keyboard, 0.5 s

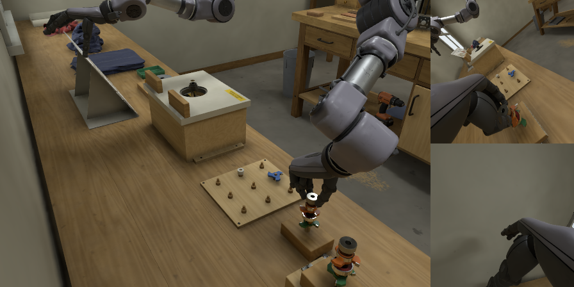R -437 274 1010, -57 80 -18, -82 -56 11, 96, tips 15 -12 123, 26 105 124, 5 106 125, -16 106 122, -40 102 103. L 194 488 561, -1 100 0, 44 0 -90, 18, tips 16 -31 124, 22 -64 126, 5 -63 125, -12 -42 56, -28 -40 52. Base. Camera 1463, -1 53 85, 100 3 0

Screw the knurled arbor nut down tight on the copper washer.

L> a1 w1 e3 x15 ring 0 -1 0
